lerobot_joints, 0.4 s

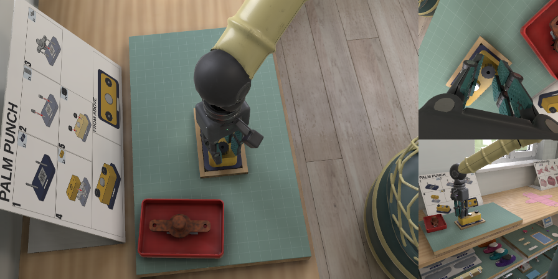R joints 131 2 41 85 -36 -61 111, 784 89 107, 0 0 -100, 89 46 0, 28. Torso joints 457. Camera 791 509 964, 2 -45 -89, -100 1 -3
{"j1.pos": 131.3, "j2.pos": 2.4, "j3.pos": 41.0, "j4.pos": 85.1, "j5.pos": -36.2, "j6.pos": -60.7, "j7.pos": 110.9, "grip.pos": 25, "t1.pos": 457.2}

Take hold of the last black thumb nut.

{"j1.pos": 125.6, "j2.pos": 7.7, "j3.pos": 50.6, "j4.pos": 84.9, "j5.pos": -47.6, "j6.pos": -66.5, "j7.pos": 66.2, "grip.pos": 25, "t1.pos": 457.1}
